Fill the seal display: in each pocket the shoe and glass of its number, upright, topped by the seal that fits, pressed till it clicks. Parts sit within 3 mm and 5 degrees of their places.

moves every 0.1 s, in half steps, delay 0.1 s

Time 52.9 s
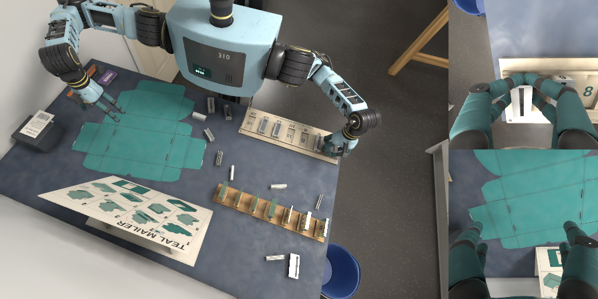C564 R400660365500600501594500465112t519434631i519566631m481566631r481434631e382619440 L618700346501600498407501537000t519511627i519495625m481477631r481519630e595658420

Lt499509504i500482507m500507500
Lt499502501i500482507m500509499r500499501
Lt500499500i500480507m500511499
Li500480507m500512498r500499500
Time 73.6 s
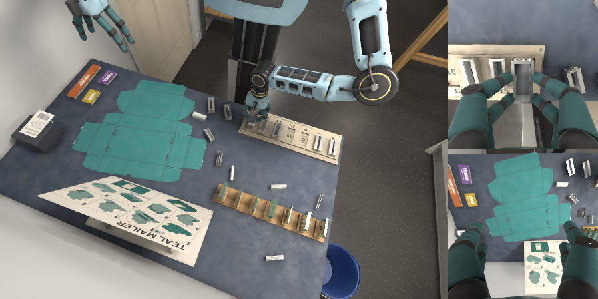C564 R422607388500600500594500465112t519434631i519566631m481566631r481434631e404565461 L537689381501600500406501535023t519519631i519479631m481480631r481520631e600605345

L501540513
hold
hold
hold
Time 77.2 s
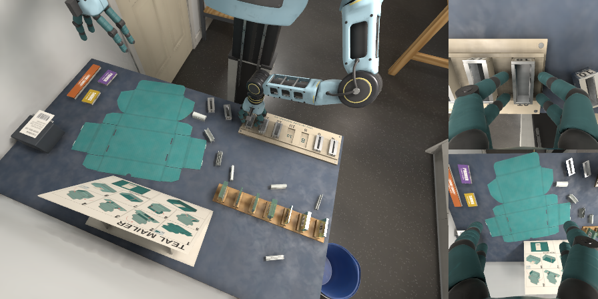C564 R422607388500600500594500465112t519434631i519566631m481566631r481434631e404565461 L536700383501600499407501536041t519529631i519471631m481472631r481528631e595612349

L498464504500498500500t500502500i500498500m500498500r500502500
L486456508501492502500
L471460517501484502500
L452474525501474502500
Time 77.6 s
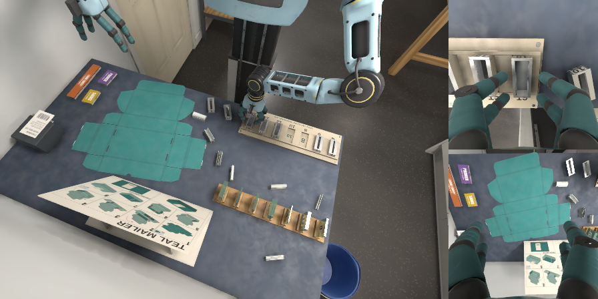C564 R422607388500600500594500465112t519434631i519566631m481566631r481434631e404565461 L536695384501600500406501534044t519530631i519470631m481471631r481529631e596610349

L437484534501464502500
L430490538500458500500
L426492540500458500500
L426494540500458500500
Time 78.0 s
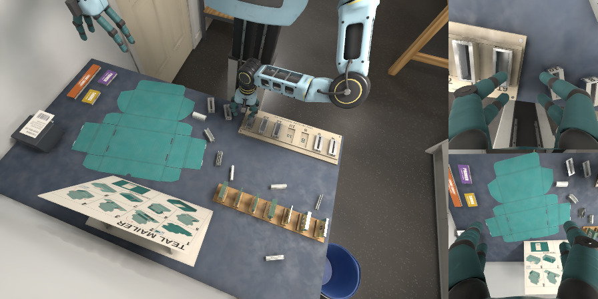C564 R422607388500600500594500465112t519434631i519566631m481566631r481434631e404565461 L526692389500600500401500516045t519531631i519470631m481470631r481530631e589615351

L430496538499462503500
L443506530499472503500
L462514522499482503500
L482514513
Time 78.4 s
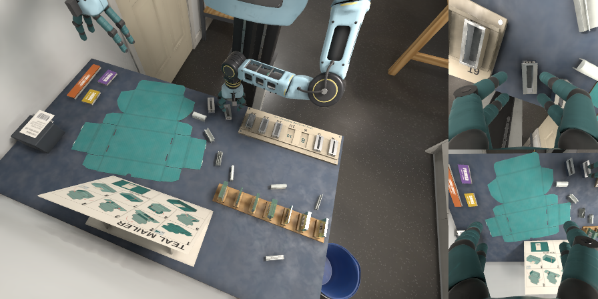C564 R422607389500600500594500465112t519434631i519566631m481566631r481434631e404565461 L513691395500600500400500493045t519531631i519470631m481470631r481530631e578621357

L494508506
hold
hold
hold
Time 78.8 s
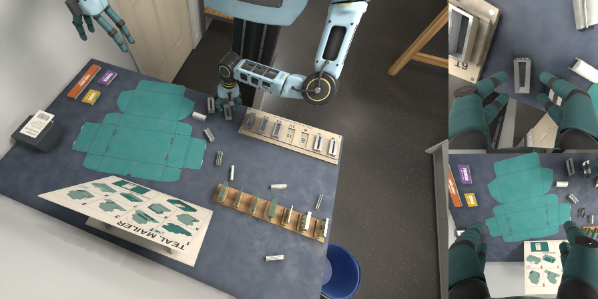C564 R422607388500600500594500465112t519434631i519566631m481566631r481434631e404565461 L511693396500600500401500490045t519531631i519470631m481470631r481530631e576623359

L504520500500500500500
L505538501
L505552501
L505548501
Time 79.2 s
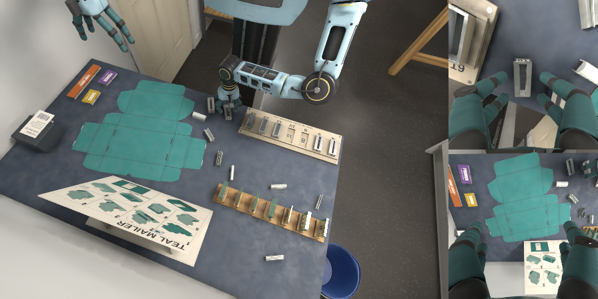C564 R422607388500600500594500465112t519434631i519566631m481566631r481434631e404565461 L511697396500600500401500490045t519531631i519470631m481470631r481530631e576623360

L504534500
hold
hold
Lt500495500i500505500m500505500r500495500
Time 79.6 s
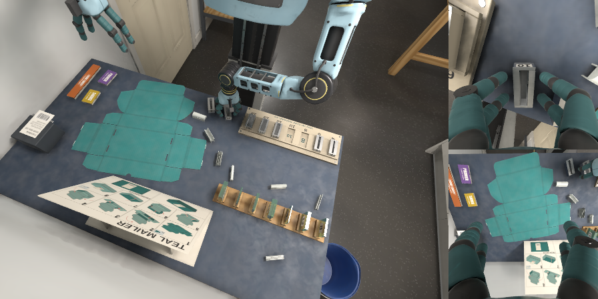C564 R422607388500600500594500465112t519434631i519566631m481566631r481434631e404565461 L511703396500600500401500490045t519531631i519470631m481470631r481530631e576624362

hold
Lt500495500i500505500m500505500
Lt500495500i500505500m500505500r500495500
Lt500495500i500505500m500505500r500495500
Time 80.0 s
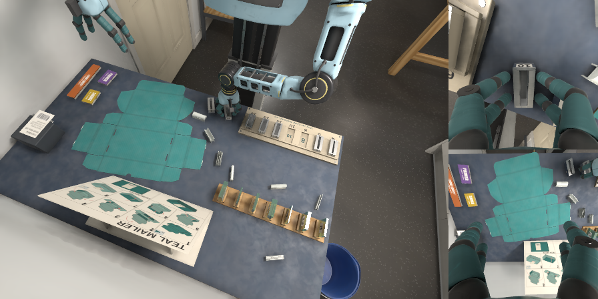C564 R422607388500600500594500465112t519434631i519566631m481566631r481434631e404565461 L511703396500600500401500490035t519526631i519474631m481475631r481526631e576624362

Lt500495500i500505500m500505500r500495500
Lt500494500i500505500m500505500r500495500
Lt500499500i500501500m500501500r500499500
Lt500492497i500512496m500512496r500489496
Lt500485494i500523491m500522491r500478491
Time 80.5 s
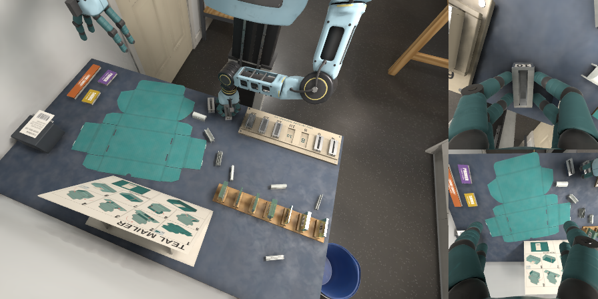C564 R422607388500600500594500465112t519434631i519566631m481566631r481434631e404565461 L511703396500600500401500490027t519521632i519478632m481478631r481522631e576624362

L503496501t500481491i500530486m500529486r500471486
L503478501r500473488
L508460498t500483493
L525450491500502500500
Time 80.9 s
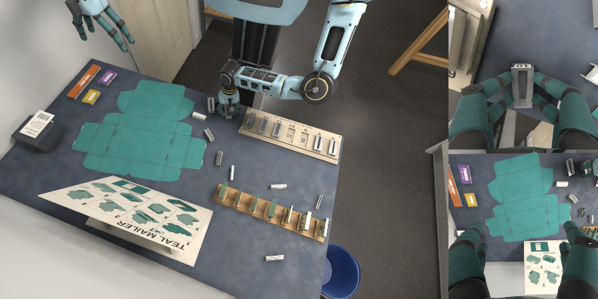C564 R422607388500600500594500465112t519434631i519566631m481566631r481434631e404565461 L511700396500600500401500490024t519519630i519479631m481480631r481520630e576624361

L546450480500506500500e539474464
L574456469500512500500
L596462459500520500500
L613474451499524498500
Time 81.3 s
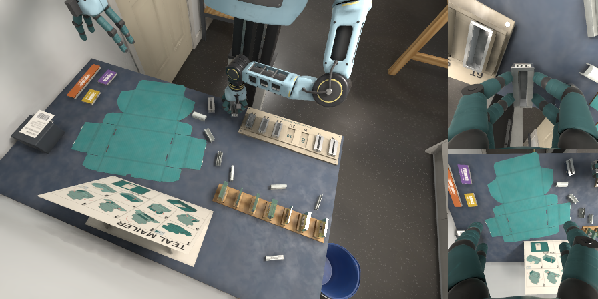C564 R422607388500600500594500465112t519434631i519566631m481566631r481434631e404565461 L520693393499600500400499494024t519519630i519479631m481480631r481520630e582620356

L619484446499526498500
L623494445501526497500
L623498445501528497500
L623500445499528498500
